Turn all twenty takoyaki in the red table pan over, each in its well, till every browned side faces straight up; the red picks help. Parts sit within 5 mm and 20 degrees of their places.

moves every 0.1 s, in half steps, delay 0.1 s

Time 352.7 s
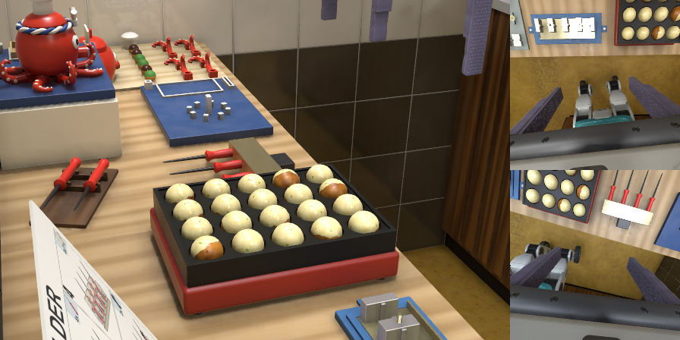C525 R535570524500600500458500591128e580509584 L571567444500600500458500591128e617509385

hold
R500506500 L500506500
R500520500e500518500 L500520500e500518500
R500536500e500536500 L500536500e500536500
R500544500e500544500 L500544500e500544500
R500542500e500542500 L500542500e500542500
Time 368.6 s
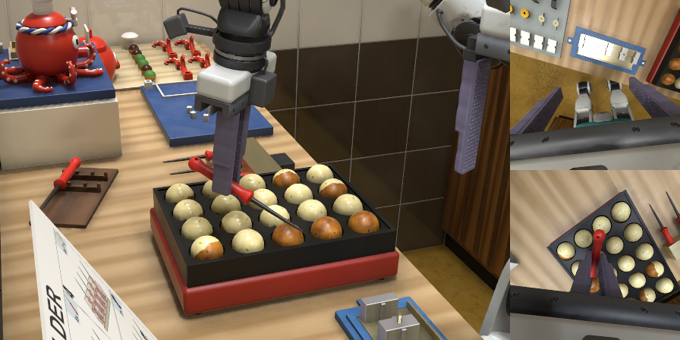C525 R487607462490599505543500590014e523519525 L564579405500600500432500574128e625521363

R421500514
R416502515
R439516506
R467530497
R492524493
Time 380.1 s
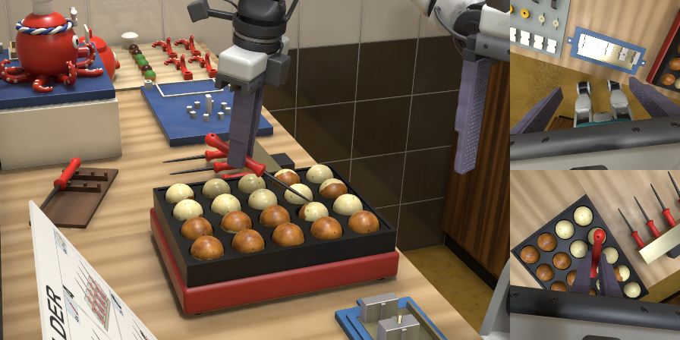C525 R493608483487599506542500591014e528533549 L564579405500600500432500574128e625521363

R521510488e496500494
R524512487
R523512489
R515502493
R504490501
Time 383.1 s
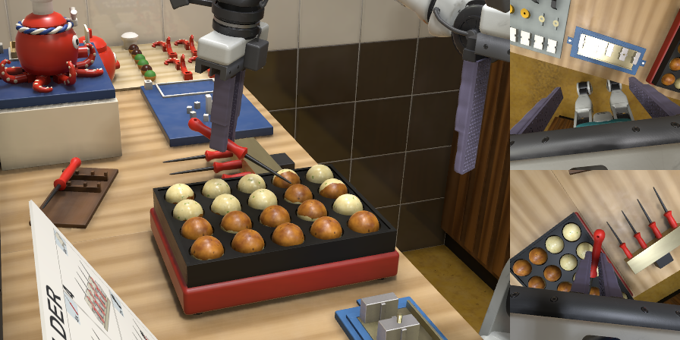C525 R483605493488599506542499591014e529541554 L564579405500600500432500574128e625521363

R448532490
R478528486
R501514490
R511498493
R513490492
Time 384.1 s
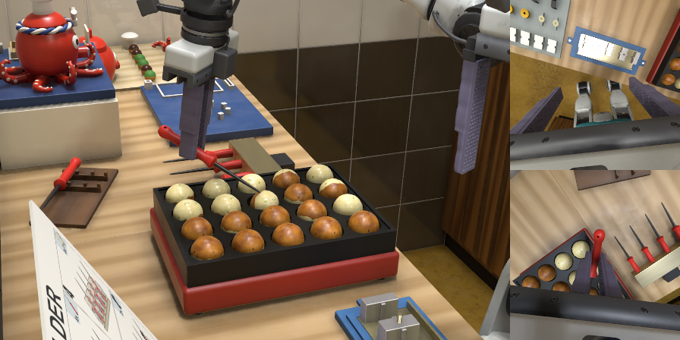C525 R476608490487599506542500591014e526536549 L564579405500600500432500574128e625521363

R522512491
R523512489
R522510491
R515502493
R499490496
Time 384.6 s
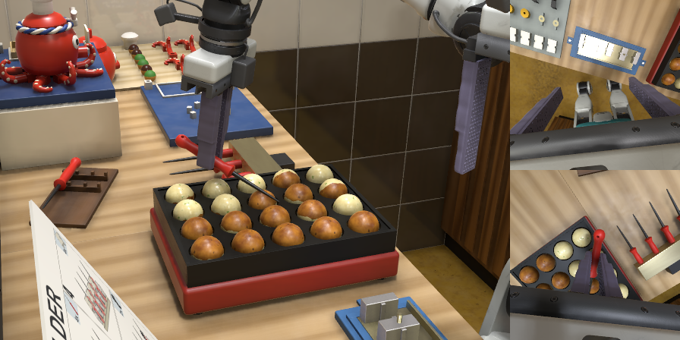C525 R482610487488599506543500590014e526537549 L564579405500600500432500574128e625521363

R462476499
R425468507
R407478518
R406494524
R428518512
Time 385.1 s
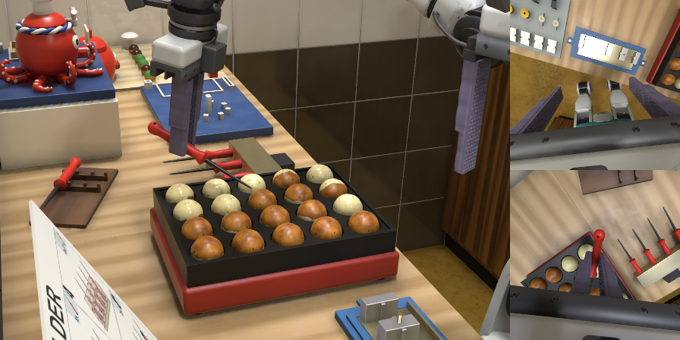C525 R469605489488599506542500591014e524532543 L564579405500600500432500574128e625521363

R453538494
R483532488
R505512491
R513496494
R517490495
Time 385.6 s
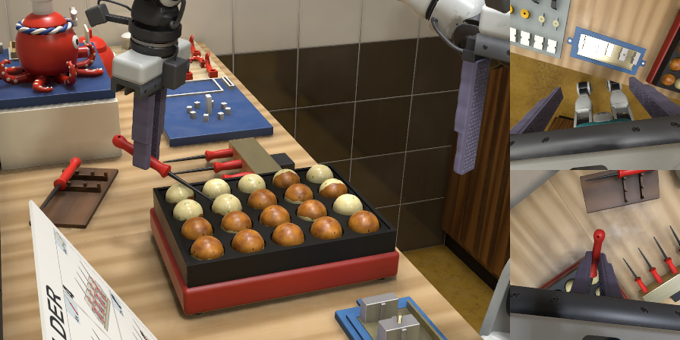C525 R459611489487599506542500591014e520532537 L564579405500600500432500574128e625521363

R520490492
R524494492
R527498489
R532504488
R525510490
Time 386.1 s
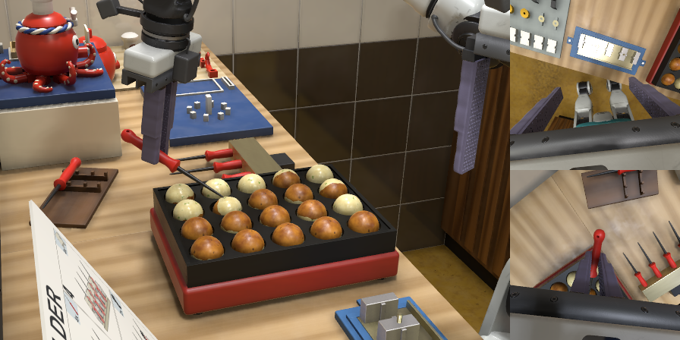C525 R463608487487599506542500591014e522531538 L564579405500600500432500574128e625521363

R525514490
R526512488
R526510488
R517502493
R504492495
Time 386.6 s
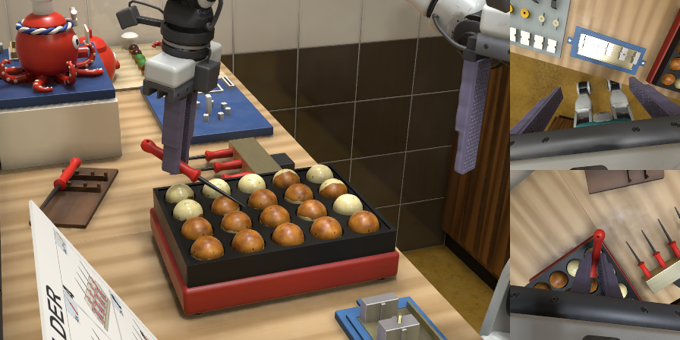C525 R470611484488599506542500591014e522531539 L564579405500600500432500574128e625521363

R476482479
R456476463
R468484471
R489494490
R498498499
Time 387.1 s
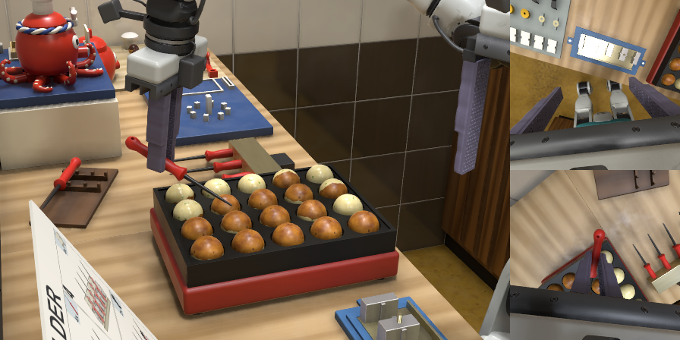C525 R465607478488599507543499591014e520528531 L564579405500600500432500574128e625521363

hold
R497502501
R484506503
R473508505
R469510504
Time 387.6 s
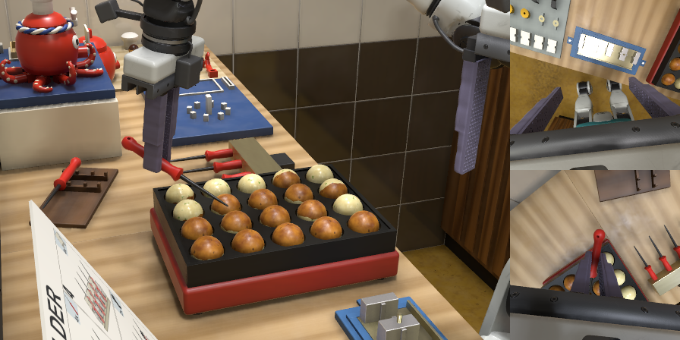C525 R463607478487599506542500591014e520528531 L564579405500600500432500574128e625521363

R473512503501500503500
R482514502
R488512504
R485504507
R476498513
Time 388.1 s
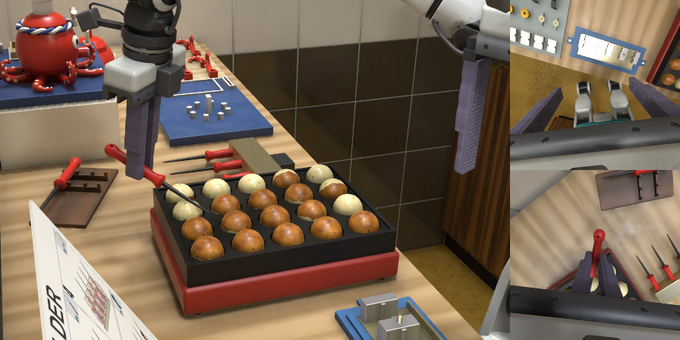C525 R457610479487599506542500591014e518529527 L564579405500600500432500574128e625521363

R472494513
R472492513
R474494512
R479498512
R479504512
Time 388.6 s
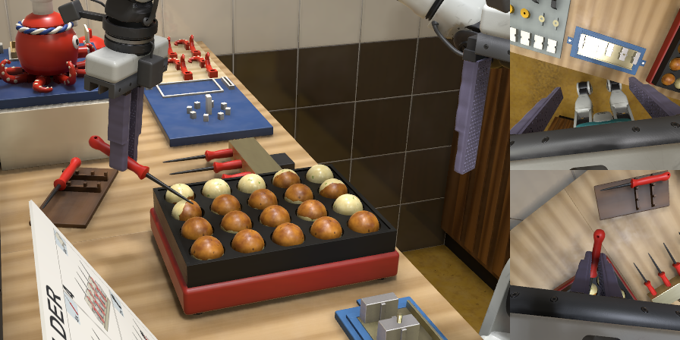C525 R451608482488599506542500591014e516530525 L564579405500600500432500574128e625521363

R479508512
R482514508
R485516507
R488510504
R494498506
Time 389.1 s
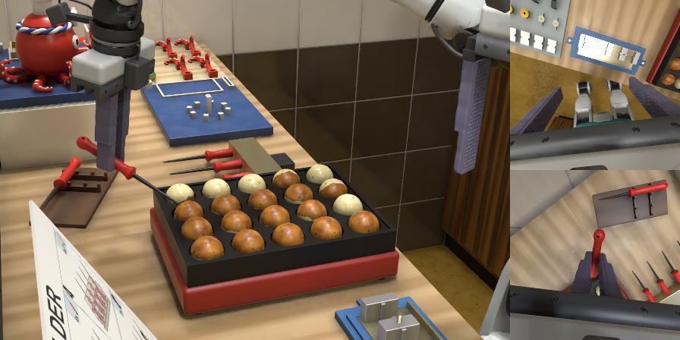C525 R446610484487599506542500591014e515532524 L564579405500600500432500574128e625521363

R508484518
R527480531
R538494531e520506558
R538510524
R521518514
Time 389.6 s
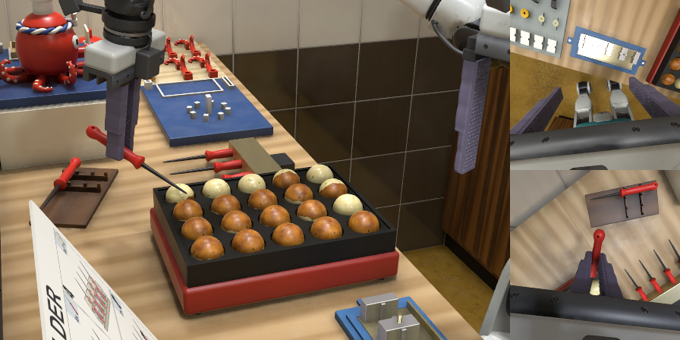C525 R450608490486599506542500591014e518532532 L564579405500600500432500574128e625521363

R502514507
R487506506
R477498511
R472494513
R473494511
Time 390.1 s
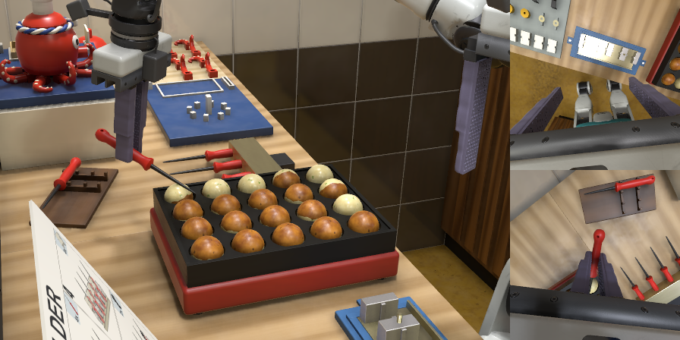C525 R451610493488599506542500591014e518534534 L564579405500600500432500574128e625521363

R475494510
R477496511
R477504511
R478508509
R480514508
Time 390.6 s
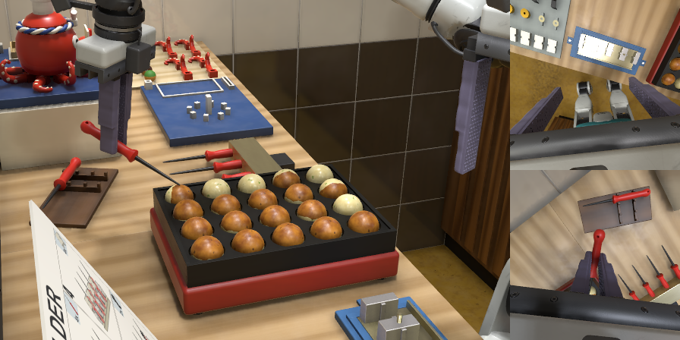C525 R446608495488599506542500591014e517534531 L564579405500600500432500574128e625521363

R485516507
R487508506
R492498506
R507484511
R524478521
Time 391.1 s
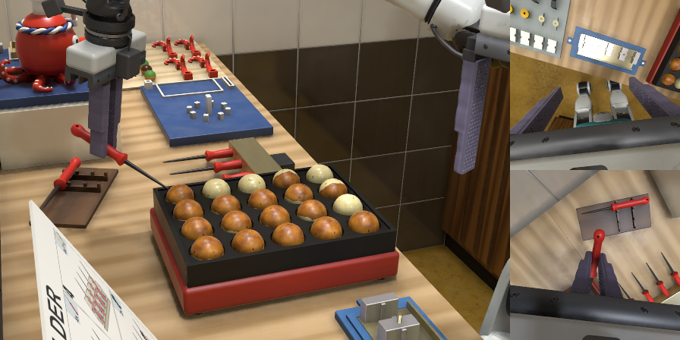C525 R442610497487599507542500591014e516535530 L564579405500600500432500574128e625521363

R539488520
R548506513
R542516507
R535518504
R526514499
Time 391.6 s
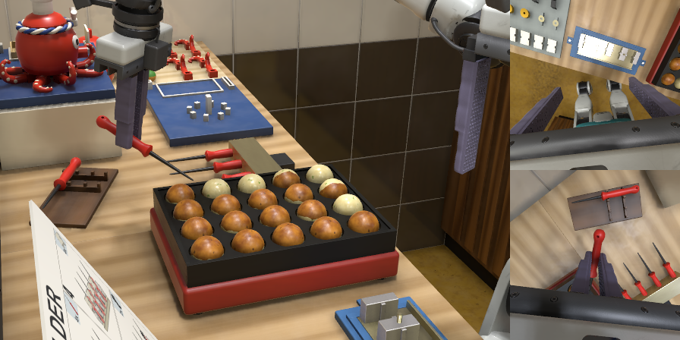C525 R451609501486599506542500591014e521536541 L564579405500600500432500574128e625521363

R517508495
R513498494
R515490493
R518490492
R523494489
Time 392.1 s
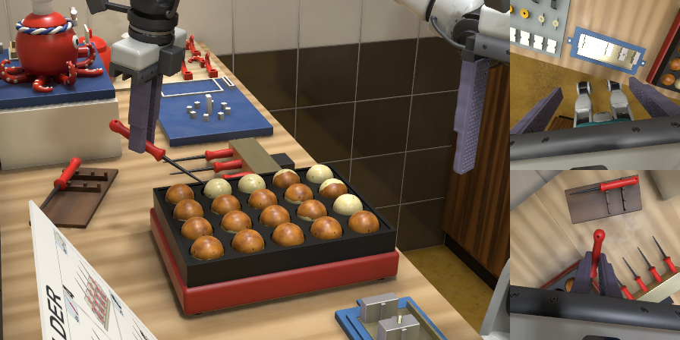C525 R456609501485599507543500590014e523537545 L563579405500600500432500574128e625521363

R526500488
R528506487
R523510489
R525512490
R526512488
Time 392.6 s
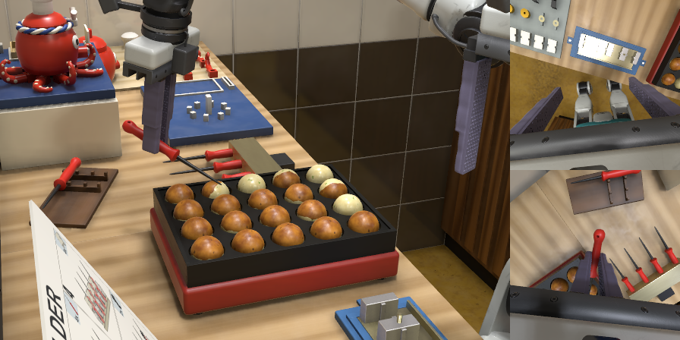C525 R462609498487599506542500591014e524537546 L564579405500600500432500574128e625521363

R523510489
R515502493
R506494500
R498488523e508520520
R495488545
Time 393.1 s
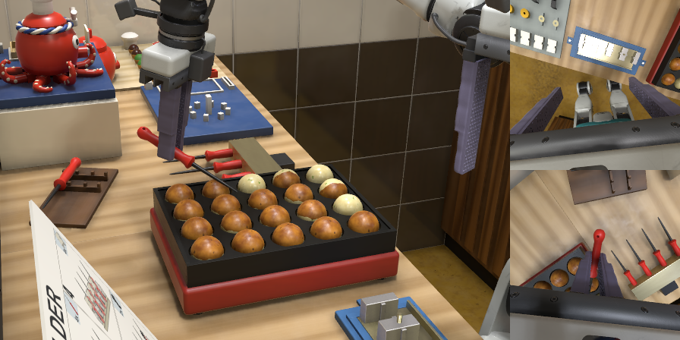C525 R467610496486599507542500591014e525538548 L564579405500600500432500574128e625521363

R499502551
R505514540
R510514519
R512508502
R514498497
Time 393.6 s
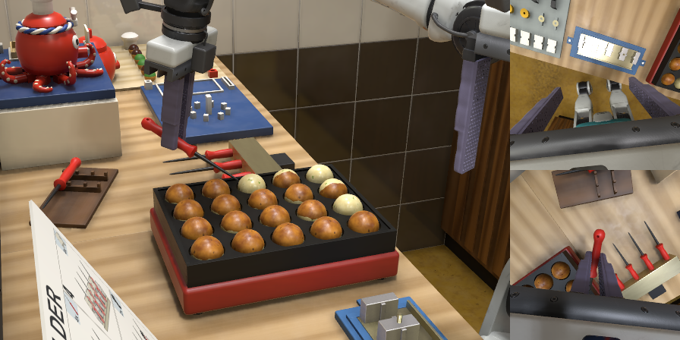C525 R467611505487599506542501591014e528550556 L564579405500600500432500574128e625521363

R513488492
R519488490
R523492489
R526500486498500495500
R531506485
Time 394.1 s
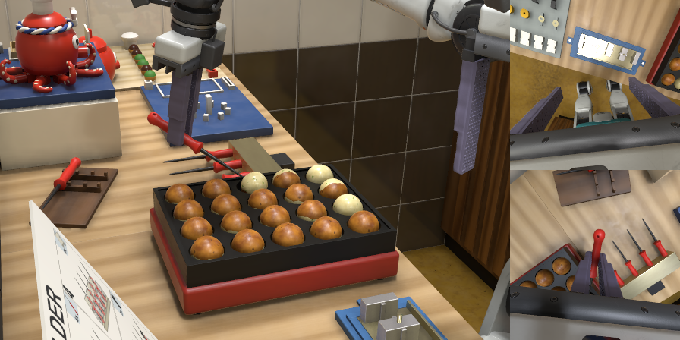C525 R470608504484598507543500590014e528550557 L563579405500600500432500574128e625521363

R526510488
R524512487e502512505
R526512486e505494504
R526510488e505494504
R516502491
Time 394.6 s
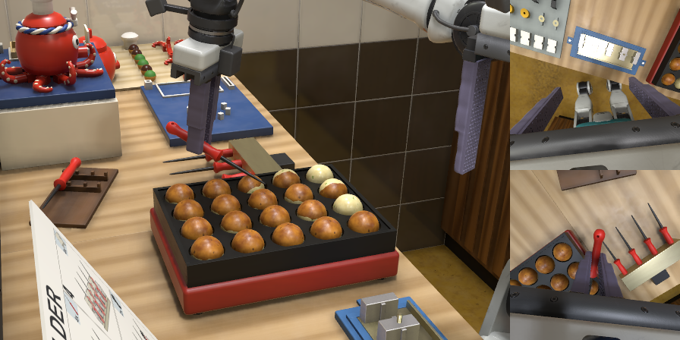C525 R477610501487599506543500590014e529552558 L564579405500600500432500574128e625521363

R506494494
R503492499
hold
hold
hold
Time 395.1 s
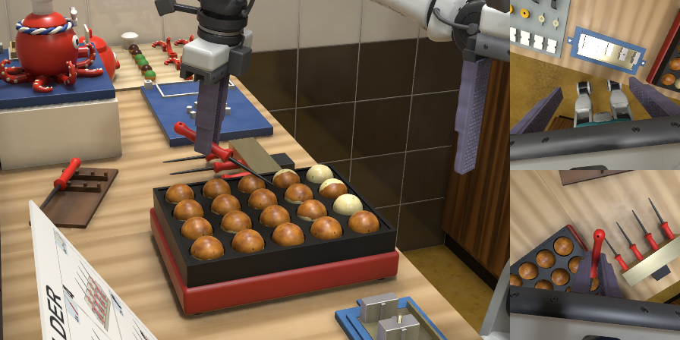C525 R480610499487599506543500590014e529551558 L564579405500600500432500574128e625521363

hold
R513494511e515488512
R524488521501500503500e534464523
R527488525
R518500521
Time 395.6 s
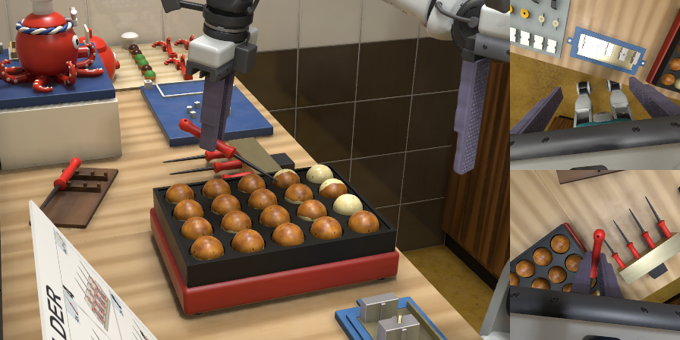C525 R483609501486599506543500591014e533547560 L564579405500600500432500574128e625521363

R505508517
R499504515
R498496518
R499498521
R499502521
